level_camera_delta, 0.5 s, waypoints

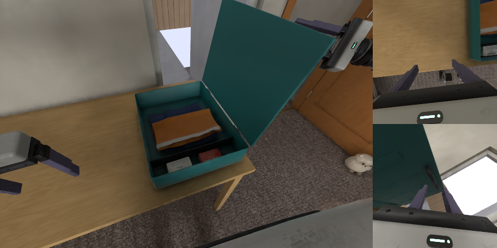R 333 166 522, -89 -12 44, 35 -79 50, 49. L -334 357 140, -6 99 16, 94 0 35, 112. Base. Head -14 49. Camera 1335, 0 75 66, 100 0 0

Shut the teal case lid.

R468498509553507474500 B500500500 E500500
